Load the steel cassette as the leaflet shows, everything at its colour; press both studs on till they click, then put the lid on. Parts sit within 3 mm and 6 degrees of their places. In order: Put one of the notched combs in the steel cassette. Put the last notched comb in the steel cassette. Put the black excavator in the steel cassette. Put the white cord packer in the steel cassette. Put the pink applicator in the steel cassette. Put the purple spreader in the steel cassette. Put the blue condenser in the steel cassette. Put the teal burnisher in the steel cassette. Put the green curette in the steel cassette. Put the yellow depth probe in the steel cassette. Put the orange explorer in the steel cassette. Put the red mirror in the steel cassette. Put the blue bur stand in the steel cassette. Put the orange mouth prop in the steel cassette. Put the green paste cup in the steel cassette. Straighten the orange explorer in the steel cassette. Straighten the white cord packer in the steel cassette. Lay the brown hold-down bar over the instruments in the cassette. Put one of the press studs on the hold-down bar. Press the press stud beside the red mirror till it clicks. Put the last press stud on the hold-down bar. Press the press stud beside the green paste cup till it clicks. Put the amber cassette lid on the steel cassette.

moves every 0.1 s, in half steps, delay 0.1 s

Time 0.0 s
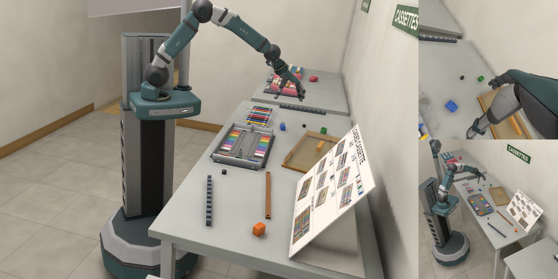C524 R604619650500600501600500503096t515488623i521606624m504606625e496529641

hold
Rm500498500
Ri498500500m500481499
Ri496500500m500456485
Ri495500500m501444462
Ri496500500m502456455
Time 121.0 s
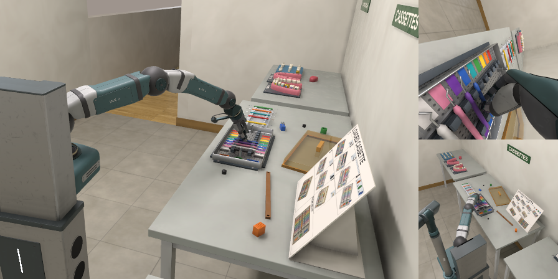C524 R553658606542588479530509595000t516537624i516557625m507545562e459580537

Rt500502499i500498499
Rt500499500i500501500
R501498499t500497500i500503500
hold
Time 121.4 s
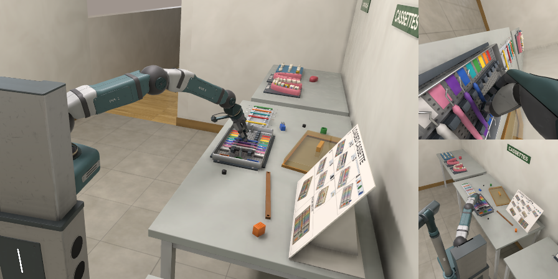C524 R552657606542588479530509595000t515536624i516558625m507545562e459579537

hold
Rt500498500m500500502
R500500503t500499500
R501500504m500499507
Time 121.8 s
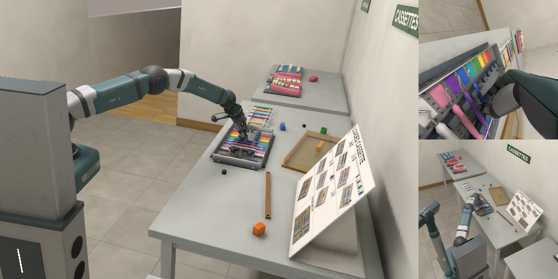C524 R553657606542588479530509595004t515534624i516560625m507545563e459579537

Rm500500505
R500496503m499500503
R500492503m499498504
R500488503m500499504
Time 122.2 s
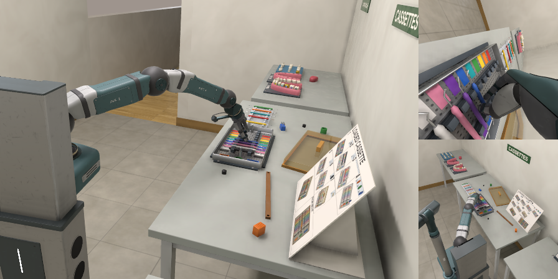C524 R553657606542588479529509595004t515533624i516561625m507544568e459580537

R500480500m500499504
R499470501
R486460511500496500500m500501502
R472456526500494500500
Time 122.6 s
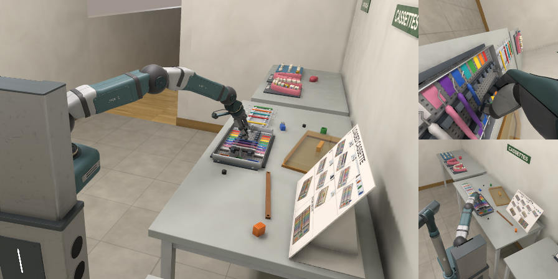C524 R553653607542588479529509595003t515533624i516561625m506543572e458578537

R453470544500492500500
R438488557500488500500
R428500567500486500500
R425500569503486500500
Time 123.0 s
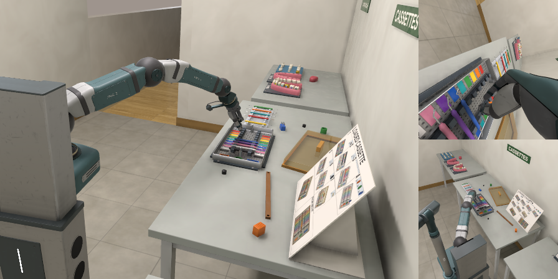C524 R544647615544588481523509597004t515533624i516561625m507544574e454573540

R424500568503488500500
R427500565501488501500
R434500561500488500500
R442500552500488500500
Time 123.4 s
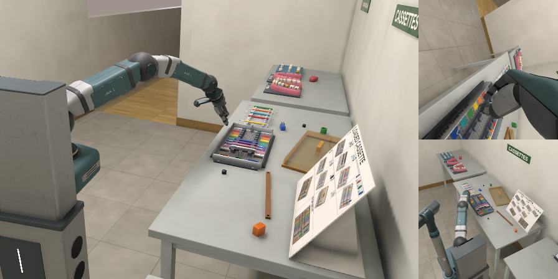C524 R529647629545588487514508599004t515533624i516561625m507544574e448570545

R458500540501492499500
R470500527
R483500514500498500500
R493500507
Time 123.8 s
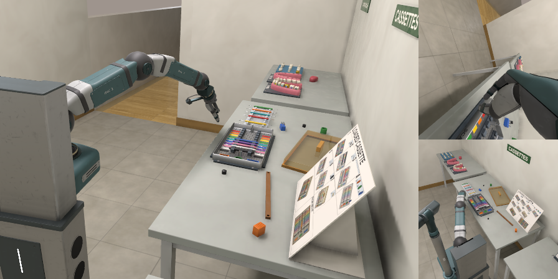C524 R520647638546588490508507599004t515533624i516561625m507544574e444571549

R499500501500500500500
hold
hold
hold
B505500498
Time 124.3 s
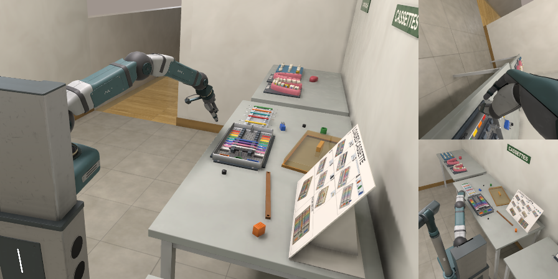C524 R519647639546588490508507599004t515533624i516561625m507544574e444571549

B514500495
B525500491
B535500487
B545499483
